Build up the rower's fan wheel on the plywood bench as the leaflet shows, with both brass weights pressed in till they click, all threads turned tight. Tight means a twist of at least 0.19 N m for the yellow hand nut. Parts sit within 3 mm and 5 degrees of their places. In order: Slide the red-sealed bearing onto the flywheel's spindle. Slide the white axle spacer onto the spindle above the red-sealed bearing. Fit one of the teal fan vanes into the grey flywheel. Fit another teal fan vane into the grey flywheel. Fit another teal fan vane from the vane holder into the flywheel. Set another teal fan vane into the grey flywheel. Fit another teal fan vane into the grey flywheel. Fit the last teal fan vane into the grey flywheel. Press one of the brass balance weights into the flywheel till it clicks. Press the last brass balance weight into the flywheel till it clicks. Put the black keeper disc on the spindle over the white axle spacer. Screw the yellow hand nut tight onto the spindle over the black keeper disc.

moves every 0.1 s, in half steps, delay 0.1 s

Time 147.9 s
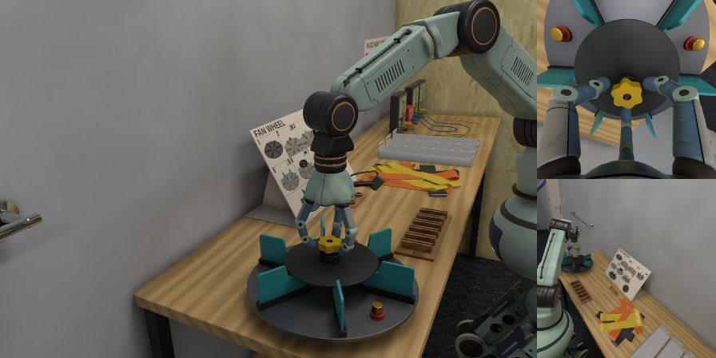C520 R524604437500600500464500407055t500465647i531518647m469517647e596510475

R500500500502382502500
R500500500502382502500
R500500500500384500500
R500500500500384500500
R500500500502384502500
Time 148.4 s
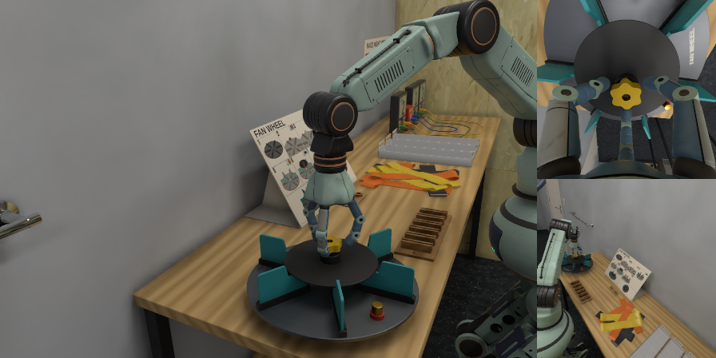C520 R524604437500600499569499427055t500465647i531518647m469517647e596510475

R500500500502382502500t500506500i495497500m505498500
R500500500500382502500
R500500500500390500500t500506500i495497500m505498500
R500500500500432500500t500506500i495497500m505497500
R500502500500484500500t500501500i495497500m501499500
